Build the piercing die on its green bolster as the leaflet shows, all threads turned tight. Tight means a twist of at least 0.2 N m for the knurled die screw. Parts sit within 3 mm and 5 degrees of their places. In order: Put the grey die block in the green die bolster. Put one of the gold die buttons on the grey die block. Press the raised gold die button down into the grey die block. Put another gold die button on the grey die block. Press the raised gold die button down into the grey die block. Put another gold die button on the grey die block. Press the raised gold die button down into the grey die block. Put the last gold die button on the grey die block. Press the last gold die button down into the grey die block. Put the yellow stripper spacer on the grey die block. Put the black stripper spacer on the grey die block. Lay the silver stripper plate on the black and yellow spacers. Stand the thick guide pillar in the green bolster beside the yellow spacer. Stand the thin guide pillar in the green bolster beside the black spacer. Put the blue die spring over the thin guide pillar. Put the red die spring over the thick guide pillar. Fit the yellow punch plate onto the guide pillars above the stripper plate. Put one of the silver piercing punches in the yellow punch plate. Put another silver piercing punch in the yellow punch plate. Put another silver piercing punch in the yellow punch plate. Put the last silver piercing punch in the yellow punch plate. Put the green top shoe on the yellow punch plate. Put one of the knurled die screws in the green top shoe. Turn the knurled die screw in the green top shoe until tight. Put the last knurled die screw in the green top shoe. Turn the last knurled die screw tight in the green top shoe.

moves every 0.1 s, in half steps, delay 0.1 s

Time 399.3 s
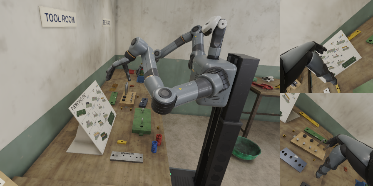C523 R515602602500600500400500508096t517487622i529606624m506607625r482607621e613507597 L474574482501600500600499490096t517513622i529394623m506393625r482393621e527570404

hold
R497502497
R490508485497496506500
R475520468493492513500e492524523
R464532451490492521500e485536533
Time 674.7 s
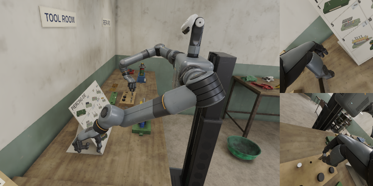C523 R490630582505600494567492427001t516533623i524557624m506544566r487541557e545546613 L451632398500600500600500495065t517494623i527413625m506413625r487460566e551542367

R493460404e480486489
R493460404
R496460407
R508468408
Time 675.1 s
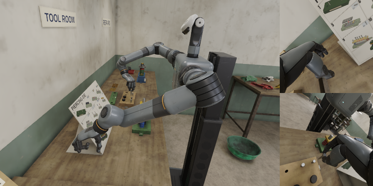C523 R488622564505600494568492427001t516533623i524557624m506545564r487542557e541543611 L451632398500600501600500495065t517494623i527413625m506413625r487460566e551542367

R523478411499500501500
R541488414e494488494
R555494417e500486497
R564498420e501490499
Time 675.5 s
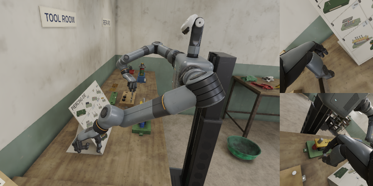C523 R493616542505600494568493427001t516533623i524557624m506545564r486542557e538541609 L451633398500600501600500495065t517494623i527413625m506413625r487460566e551542367

R567500420t504510498r500501500
R562502424
R554504430
R540510450
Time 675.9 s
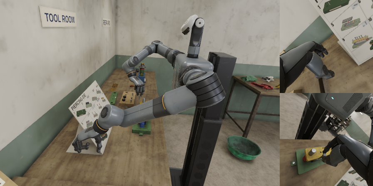C523 R507616525504600494568493427002t516533623i524557624m506545564r486543556e536540608 L451632398500600501600500495065t517494623i527413625m506413625r487460566e551543367

R525514468
R513510487
hold
hold
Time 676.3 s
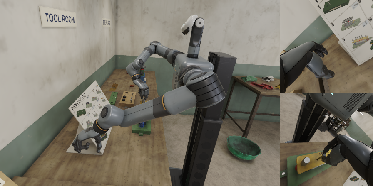C523 R513619518504600494568492427002t517533624i524557624m506545564r486543557e534541607 L451633398500600501600500495065t517494623i527413625m506413625r487460566e551543367

R500500500499500501500
hold
hold
R501502499500500503500
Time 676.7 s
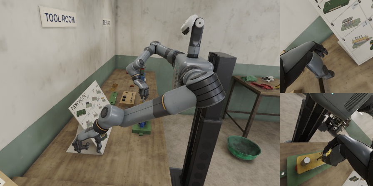C523 R513619518504600493568492427002t517533624i524557624m506545564r486543557e534541607 L451633398500600501600500495065t517494623i527413625m506413625r487460566e551543367

R503504497500500508500
R501504499
R500506500
R500508500
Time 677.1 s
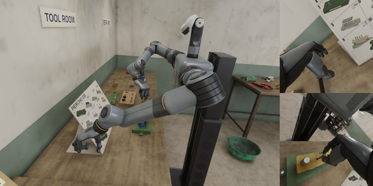C523 R513619517500600493568495427002t517533624i524557624m506545564r486543557e535541607 L451633398500600501600500495065t517494623i527413625m506413625r487460566e551543367

R500508500
R500508500
R501510501e499496501
R501510501
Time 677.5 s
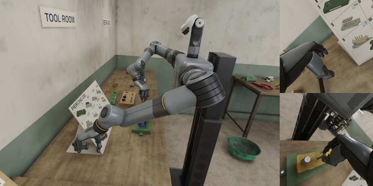C523 R513621517500600493568495427002t517533624i524557624m506545564r486543557e534542607 L451633398500600501600500495065t517494623i527413625m506413625r487460566e551543367

R500512500
R500512500
R500510500t502511496i499491497
R500510500
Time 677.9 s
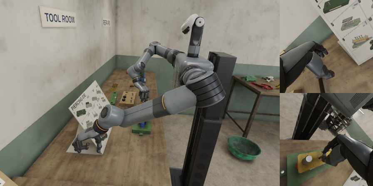C523 R513623517500600493568495427002t517533624i524557624m506545564r486543557e533542607 L451633398500600501600500495065t517494623i527413625m506413625r487460566e551542367

R500512500
R500512500
R500512500
R500512500
